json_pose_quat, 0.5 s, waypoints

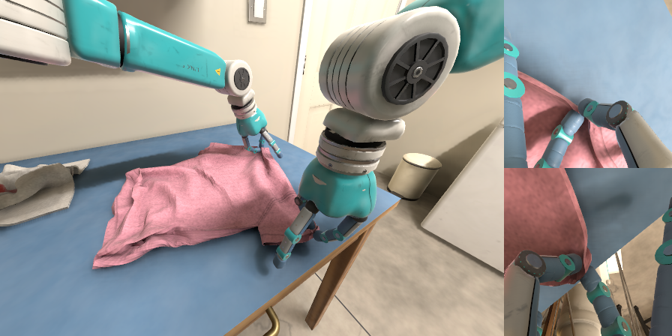R 334 -88 36, 0 0 -100, -83 -56 0, 0, tips 0 -15 121, 83 0 119, 0 -2 122, -76 0 122. L 645 0 40, 34 -33 -88, 60 -65 47, 0, tips 0 -2 121, 81 0 120, 0 -15 121, -75 0 122. Base. Head 3 32. Camera 167 5 254, 85 4 -52, 5 -100 0
{"right": {"position": [0.334, -0.088, 0.036], "rotation": [0.002, -0.883, 0.470, 0.000], "gripper": 0.000, "thumb": [0.000, -0.015, 0.121], "index": [0.083, 0.000, 0.119], "middle": [0.000, -0.002, 0.122], "ring": [-0.076, 0.000, 0.122]}, "left": {"position": [0.645, 0.000, 0.040], "rotation": [0.221, 0.902, 0.358, 0.100], "gripper": 0.000, "thumb": [0.000, -0.002, 0.121], "index": [0.081, 0.000, 0.120], "middle": [0.000, -0.015, 0.121], "ring": [-0.075, 0.000, 0.122]}, "base": [0.000, 0.000, 0.000], "head": [0.050, 0.551]}

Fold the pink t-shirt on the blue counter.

{"right": {"position": [0.347, -0.106, 0.030], "rotation": [0.002, -0.883, 0.470, -0.001], "thumb": [0.000, 0.007, 0.106], "index": [0.085, 0.000, 0.117], "middle": [0.000, -0.032, 0.090]}, "left": {"position": [0.658, -0.020, 0.035], "rotation": [0.270, 0.884, 0.360, 0.128], "thumb": [0.000, -0.024, 0.102], "index": [0.085, 0.000, 0.117], "middle": [0.000, 0.017, 0.097]}, "head": [0.048, 0.551]}
